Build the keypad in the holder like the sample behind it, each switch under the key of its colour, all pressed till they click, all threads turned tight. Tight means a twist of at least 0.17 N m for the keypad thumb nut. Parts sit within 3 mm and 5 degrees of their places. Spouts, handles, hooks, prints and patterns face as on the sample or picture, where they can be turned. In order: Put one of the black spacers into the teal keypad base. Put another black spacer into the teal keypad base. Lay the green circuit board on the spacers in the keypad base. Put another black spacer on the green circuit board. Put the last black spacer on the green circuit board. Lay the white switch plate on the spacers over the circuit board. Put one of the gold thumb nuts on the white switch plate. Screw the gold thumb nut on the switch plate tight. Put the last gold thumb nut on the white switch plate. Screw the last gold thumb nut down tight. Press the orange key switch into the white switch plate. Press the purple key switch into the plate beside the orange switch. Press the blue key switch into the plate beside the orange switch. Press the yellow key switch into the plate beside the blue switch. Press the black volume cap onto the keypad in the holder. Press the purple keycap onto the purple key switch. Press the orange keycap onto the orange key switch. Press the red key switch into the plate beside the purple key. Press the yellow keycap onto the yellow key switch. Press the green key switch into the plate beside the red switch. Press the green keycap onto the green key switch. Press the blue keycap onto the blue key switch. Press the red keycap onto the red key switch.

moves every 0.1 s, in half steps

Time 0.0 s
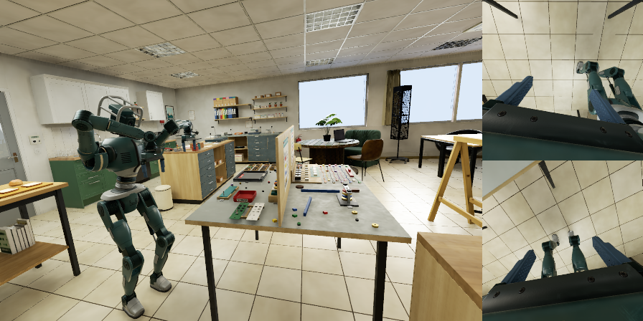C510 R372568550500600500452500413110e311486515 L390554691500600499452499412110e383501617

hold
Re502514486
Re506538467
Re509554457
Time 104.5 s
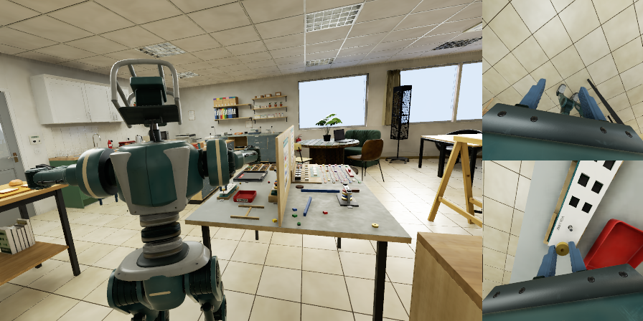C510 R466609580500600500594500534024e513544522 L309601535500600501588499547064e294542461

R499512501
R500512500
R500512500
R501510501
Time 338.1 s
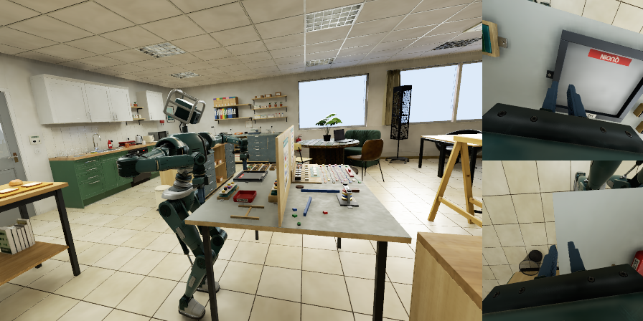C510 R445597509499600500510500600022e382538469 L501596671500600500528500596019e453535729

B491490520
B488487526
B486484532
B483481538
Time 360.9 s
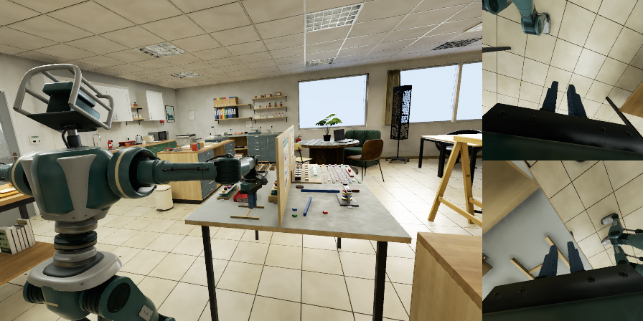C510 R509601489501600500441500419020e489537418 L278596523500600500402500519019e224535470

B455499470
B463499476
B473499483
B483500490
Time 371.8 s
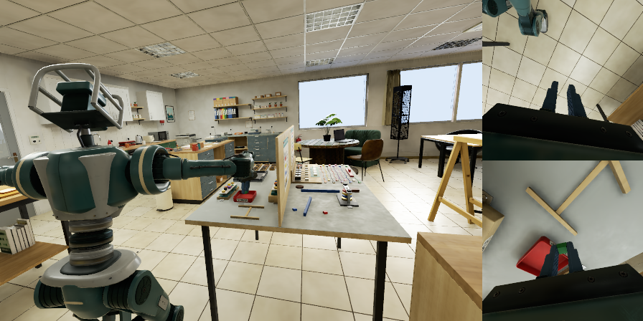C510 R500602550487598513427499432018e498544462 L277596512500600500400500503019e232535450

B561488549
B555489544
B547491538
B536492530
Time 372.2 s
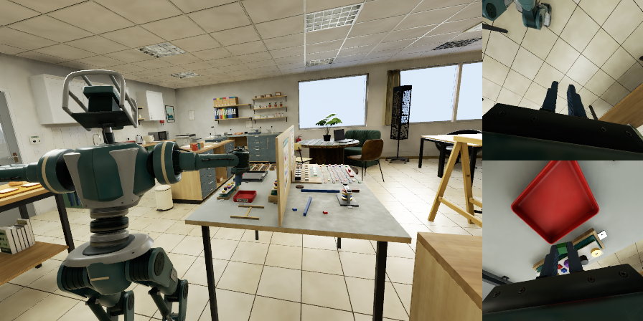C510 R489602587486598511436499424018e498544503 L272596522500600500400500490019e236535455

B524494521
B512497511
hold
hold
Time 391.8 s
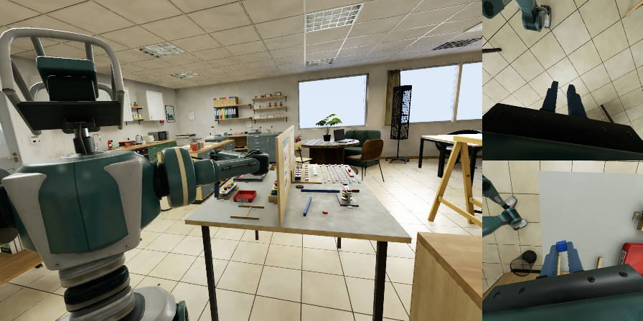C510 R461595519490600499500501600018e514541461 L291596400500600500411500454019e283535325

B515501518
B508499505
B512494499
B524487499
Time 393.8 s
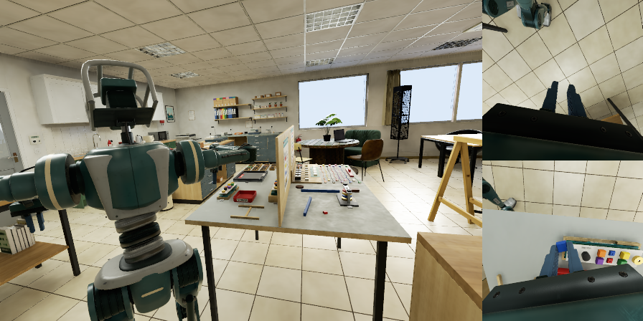C510 R454595577490599499497500600018e508541521 L287596452500600500413500451019e281535377

R514506523500506500500
R528516550500514500500
R541524573500522500500
R548528587500526500500
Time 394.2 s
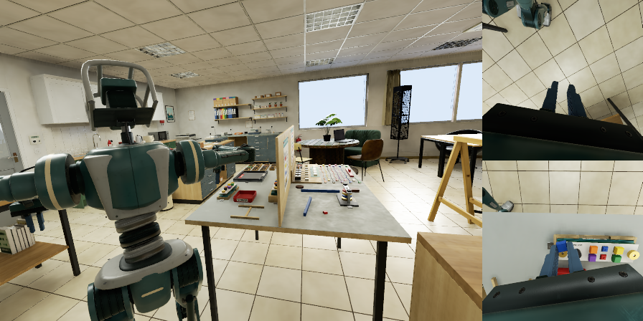C510 R459597586490599500506501600018e505542523 L287596452500600500413500451019e281535377

R551528593503526500500
R551528590503526500500
R546524580501524499500
R535518562501518499500
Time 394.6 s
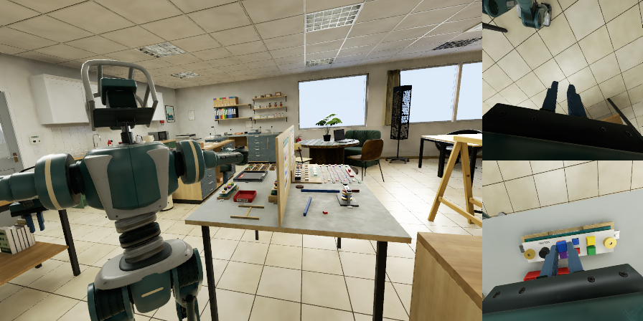C510 R469603604490599502524501597018e496546531 L287596452500600500413500451019e281535377

R520510537501510499500
hold
hold
hold
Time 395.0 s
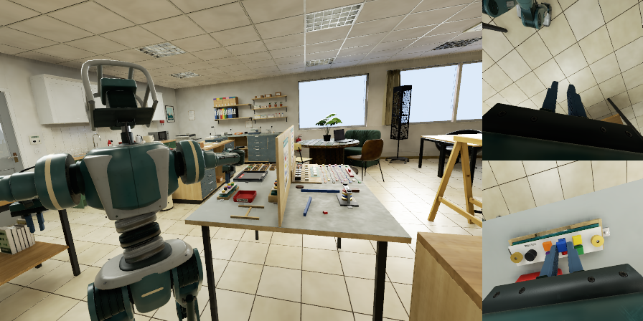C510 R472605608491600503528500596018e492546533 L287596452500600500413500451019e281535377

hold
R501510499500502500500
R503518497
R503522497
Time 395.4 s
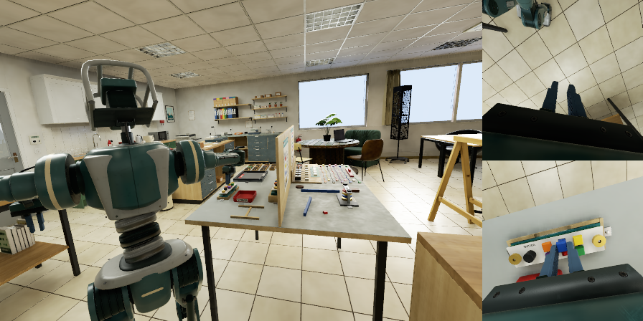C510 R472607608491600503529500596018e493547533 L287596452500600500413500451019e281535377

R501520499
R500516500
R500512500
hold
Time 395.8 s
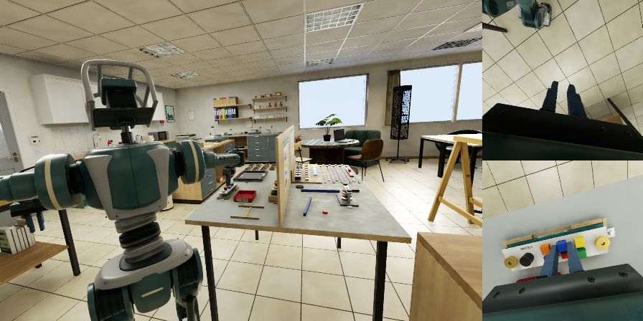C510 R472610608491600503529500596018e492548533 L287596452500600500413500451019e281535377

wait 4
R501500499
hold
hold
hold
R501506501
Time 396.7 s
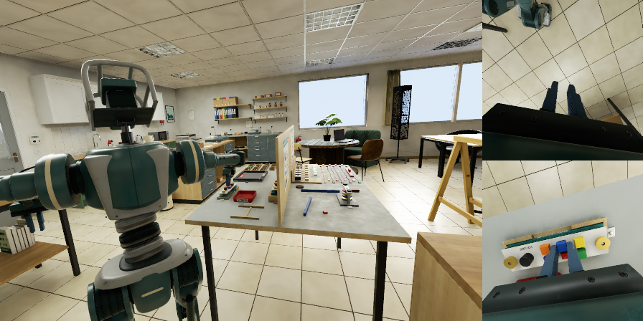C510 R472610608491600503529500596018e493548533 L287596452500600500413500451019e281535377

R501514501
R500520500
R500526500
R500528500
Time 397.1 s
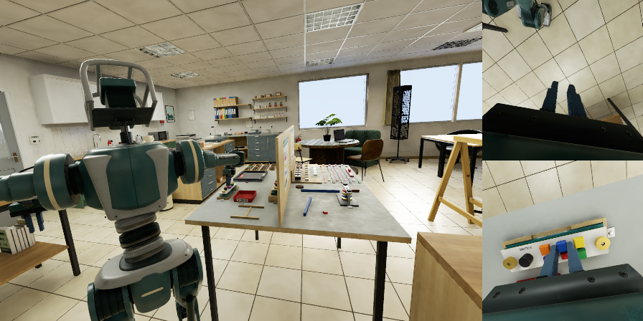C510 R472610608490599504529499596018e492548533 L287596452500600500413501451019e281535377

R501526499499500499500
R501514499
R503502500
R501500499
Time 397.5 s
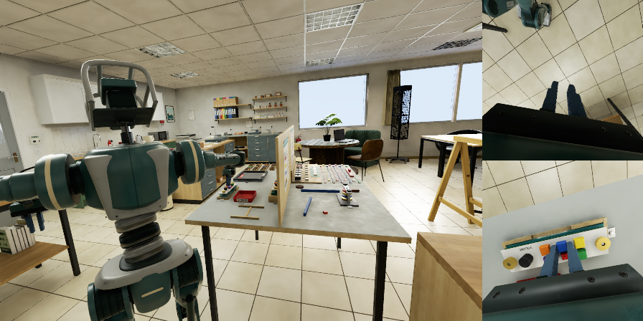C510 R473611608491600503529500596018e493548533 L287596452500600500413500451019e281535377

hold
R500500500
hold
R500500500500500500510
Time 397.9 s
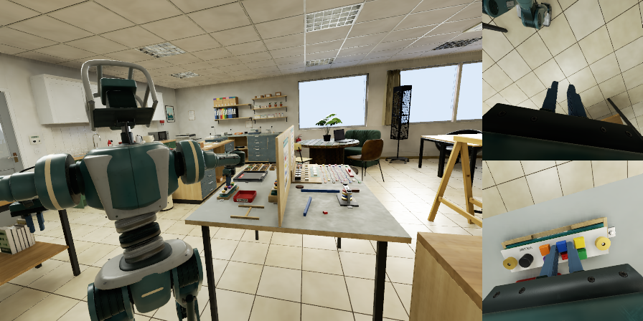C510 R473611608491600503529500596018e493548533 L287596452500600500413500451019e281535377

R500500500500500500504
R500498500
R500488500
R500476500500504500500
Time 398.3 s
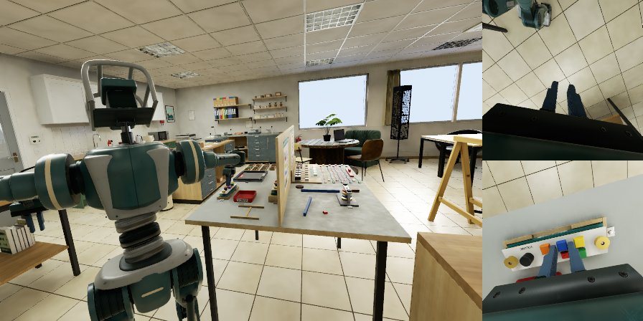C510 R473609608491600503529500596022e493548533 L287596452500600500413500451019e281535377

R499470501500516497500
R494472503497530494500
R486476503497538494500
R479482505497538494500
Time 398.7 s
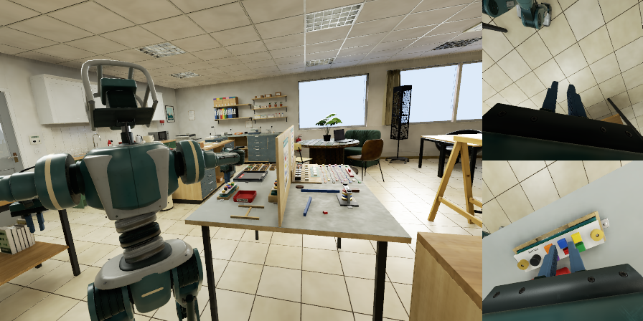C510 R471604608494600503546500589022e492546534 L287596452500600500413500451019e281535377

R475488507495538493500
R473494508495538493500
R471496508494538495500
R471496508496536496500
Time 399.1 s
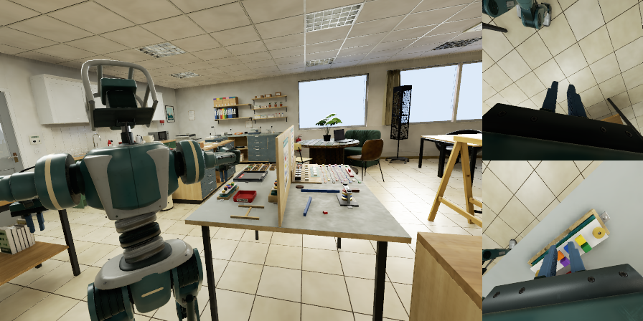C510 R465602610500600500571500570022e486546537 L287596452500600500413500451019e281535377

R482498505497524497500
hold
hold
hold
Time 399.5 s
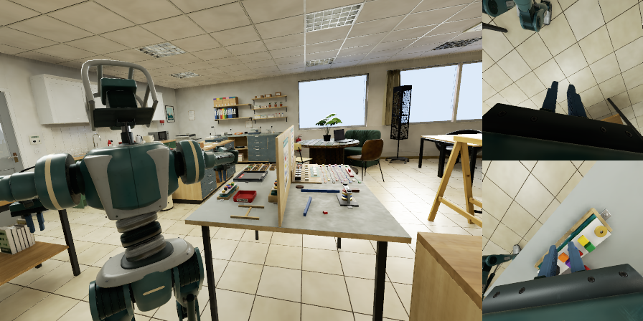C510 R464602610501600500576500565022e484546538 L287596452500600500413500451019e281535377

B498501499
B492503497
B484507493
B476511489
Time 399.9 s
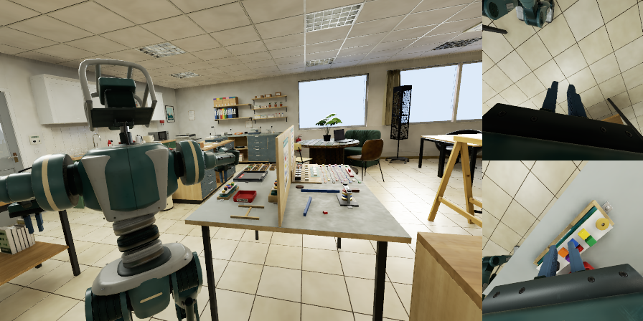C510 R466602605501600500577500564022e485546535 L288596449500600500412500453019e281535375

R500498497 B468514486
B461517483
B454521480
B449524477
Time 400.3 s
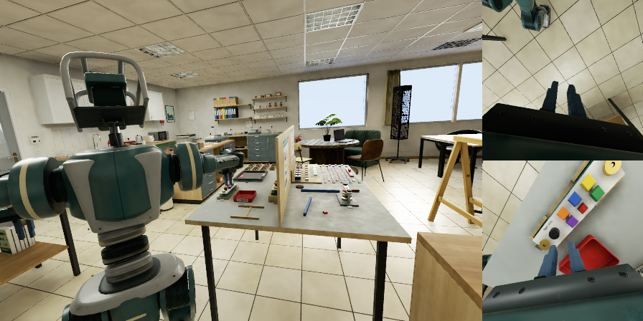C510 R477602583501600499580500560022e491546514 L290596437500600500410500457019e280535364

B444526474
B440527473
B437529471
B435530471
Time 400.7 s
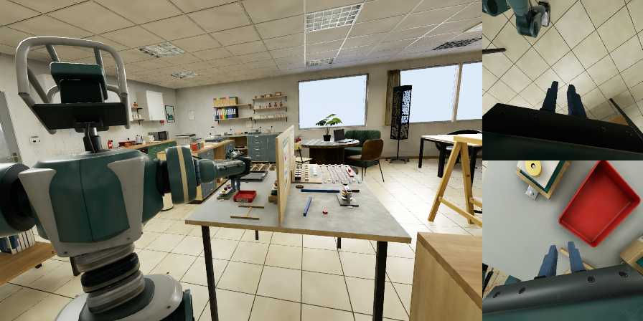C510 R490602549501600500585500553022e499546480 L293596418500600500406500465019e276535347

B433531470
B434530471
B435530470
B437529471
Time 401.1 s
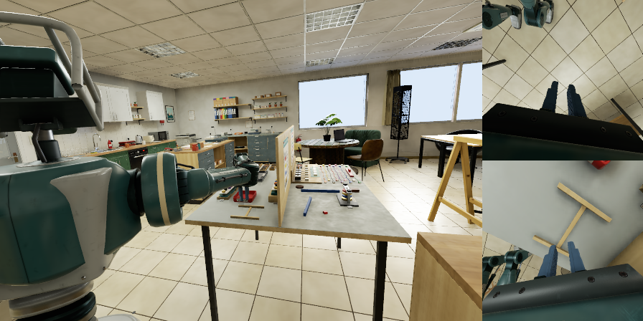C510 R501602510500600500589500546022e504546440 L294596397500600500404500473019e271535328

B441527473
B445525475
B450523478
B456520480
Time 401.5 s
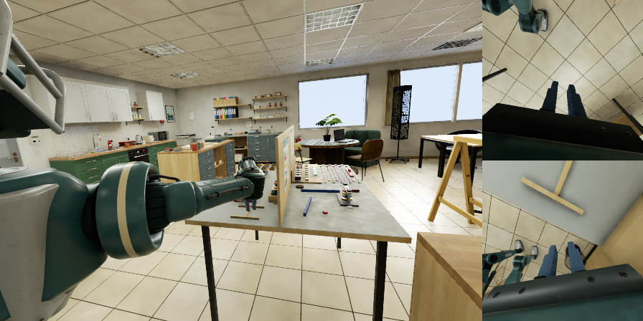C510 R508602479500600500592500539022e506546407 L293596380500600500402500480019e265535312

B462517483
B470513486
B478510490
B486506494
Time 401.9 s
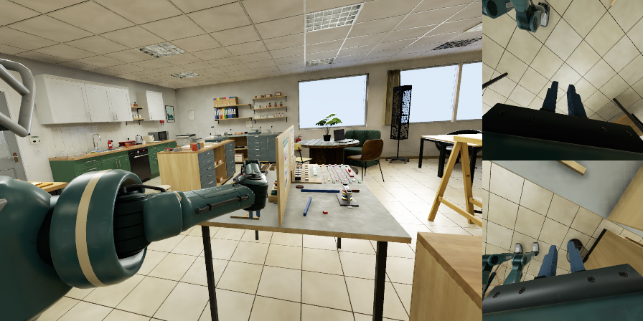C510 R510602463500600500593500536022e506546388 L292596372500600500401500483019e261535304

B493503496
B499497490
B501489474
B501480456
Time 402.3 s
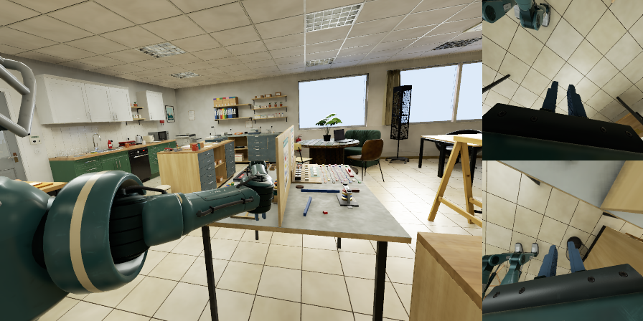C510 R520602456501600499595499531022e509546383 L297596377501600500401501488019e262535307

B501475443
B501474440
B501477446
B501483461
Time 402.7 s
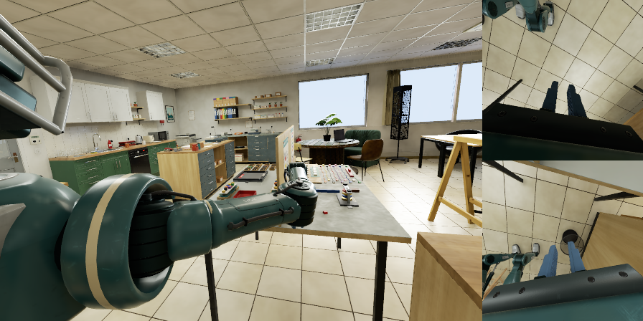C510 R552602435500600499599500515022e530546365 L320596394500600500400500505019e273535331

B500492481
B503497496
B511496501
B522490501
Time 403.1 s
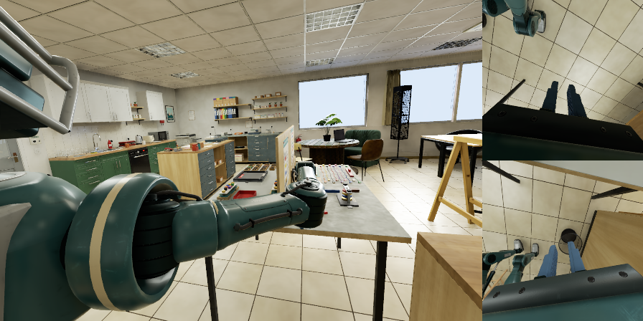C510 R556601435501600500599499513022e535546363 L323596397501600500400501506019e277535337

B532485500
B540480499
B548476499
B554473499
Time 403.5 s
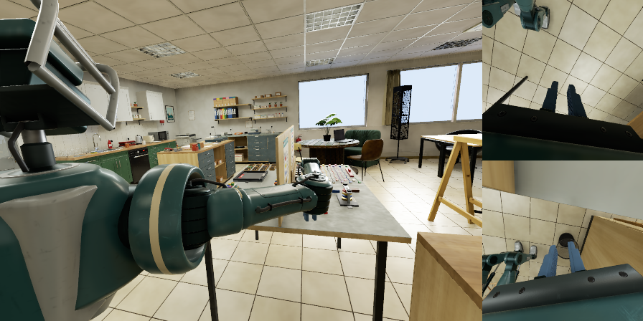C510 R567601452501600500599499513022e543546378 L333596414500600500400500507019e286535352

B559471499
B562470499
B564470500
B562470500
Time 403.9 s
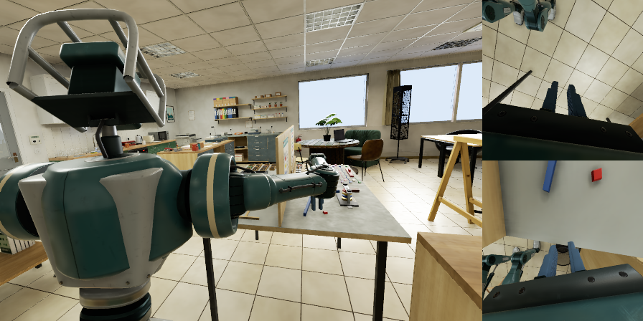C510 R580602473500600499599500513022e558546402 L346596437500600500400500507019e300535377

B561470499
B556472499
B552475499
B544479500
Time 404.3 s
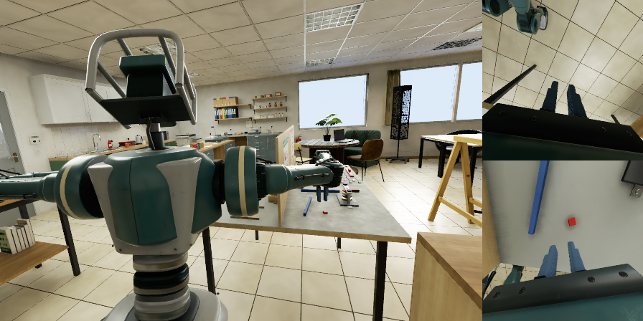C510 R596602499500600499599500513022e572546425 L362596462500600500400500507019e314535400

B537482500
B528486500
B519491499
B509496500
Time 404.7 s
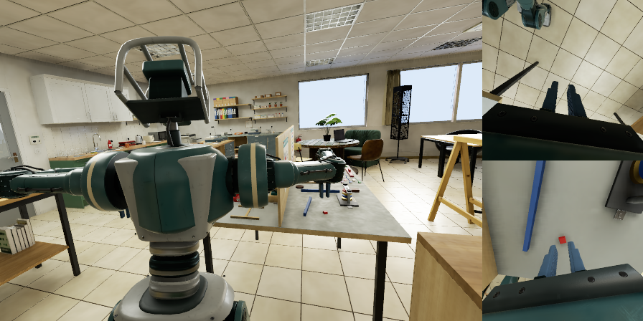C510 R602602509500600499599500513022e579546437 L368596473500600500400500507019e321535413

hold
hold
hold
hold
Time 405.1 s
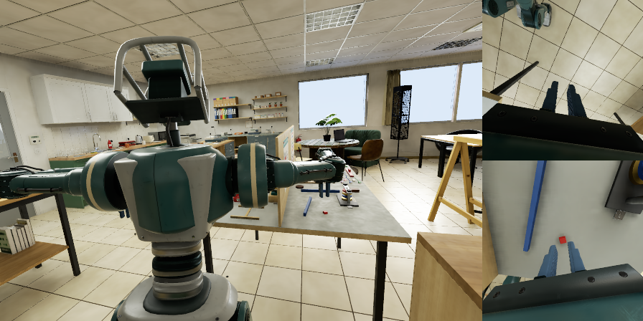C510 R601602509500600499599500513022e579546437 L368596472500600500400500507019e321535413

hold
R500500500
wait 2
R500522492500500500510
R498542482
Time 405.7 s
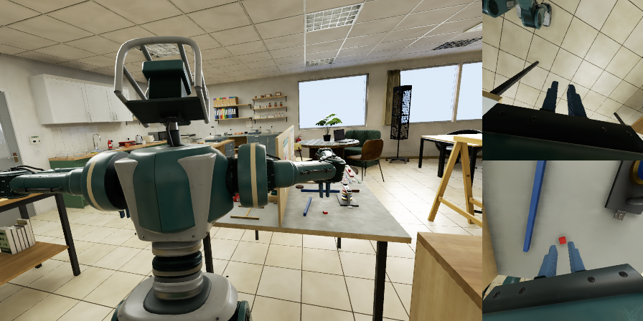C510 R601603508500600500599500513025e579546437 L368596472500600500400500507019e322535413

R499554477
R499548480
R498530487
hold
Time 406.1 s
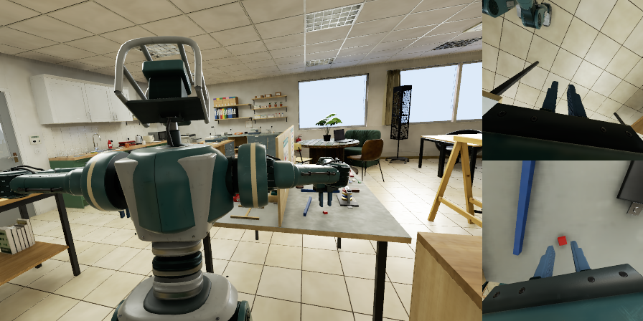C510 R601613504500600499599500513032e581550433 L368596472500600500400500507019e322535413

hold
R500500500
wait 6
R500520500
R500538500500498500500
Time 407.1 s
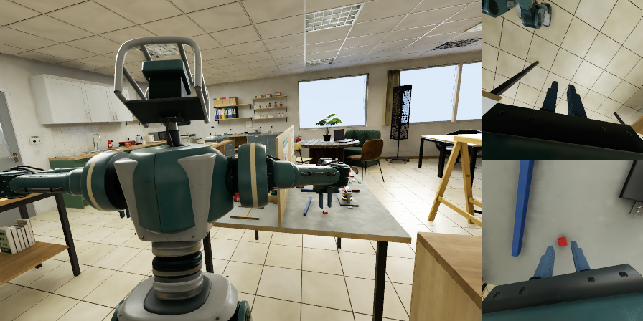C510 R601614504500600500599500513032e581550433 L368596472500600500400500507019e322535413

R500544500
R499536501
R500522500
hold
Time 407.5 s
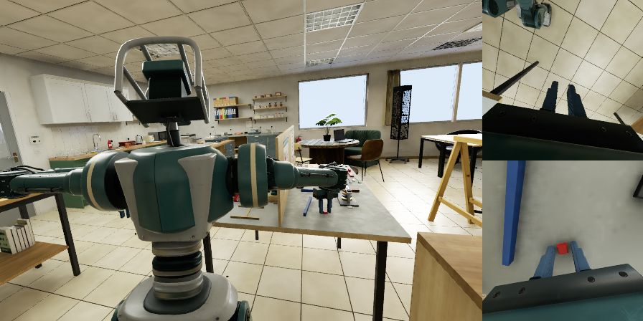C510 R601622504500600499599500514032e580553434 L368596472500600500400500507019e322535413

hold
R500500500
hold
hold
R500500500500500500468
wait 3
